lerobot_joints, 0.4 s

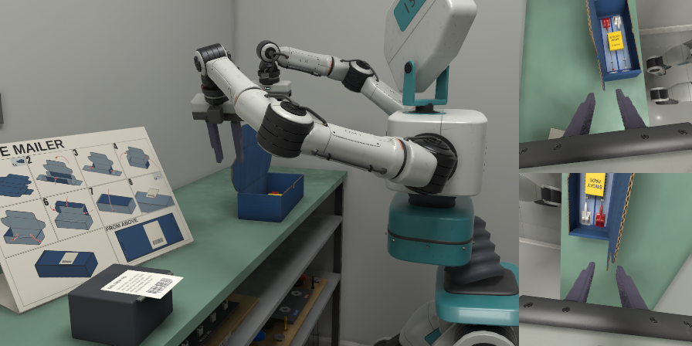R joints 127 21 -110 59 -68 108 -60, 545 -225 1060, 3 -20 -98, 100 7 2, 44. L joints 109 40 -80 76 -63 96 -41, 519 156 1044, 4 -42 -91, -100 -7 -1, 44. Torso joints 241. Base. Camera 20 1237 1249, 35 -91 -20, -93 -36 -1
{"right_j1.pos": 126.9, "right_j2.pos": 20.6, "right_j3.pos": -110.3, "right_j4.pos": 59.3, "right_j5.pos": -68.2, "right_j6.pos": 107.8, "right_j7.pos": -60.4, "right_grip.pos": 34, "left_j1.pos": 109.2, "left_j2.pos": 39.6, "left_j3.pos": -80.2, "left_j4.pos": 76.3, "left_j5.pos": -62.9, "left_j6.pos": 95.9, "left_j7.pos": -41.3, "left_grip.pos": 34, "t1.pos": 240.7, "forward.pos": 0.0, "left.pos": 0.0, "turn_left.pos": 0.0}

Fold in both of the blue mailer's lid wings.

{"right_j1.pos": 126.4, "right_j2.pos": 19.8, "right_j3.pos": -110.4, "right_j4.pos": 58.5, "right_j5.pos": -69.0, "right_j6.pos": 107.3, "right_j7.pos": -61.0, "right_grip.pos": 34, "left_j1.pos": 109.0, "left_j2.pos": 39.5, "left_j3.pos": -80.4, "left_j4.pos": 76.2, "left_j5.pos": -63.6, "left_j6.pos": 95.2, "left_j7.pos": -41.4, "left_grip.pos": 34, "t1.pos": 240.8, "forward.pos": -0.1, "left.pos": -0.1, "turn_left.pos": 0.0}
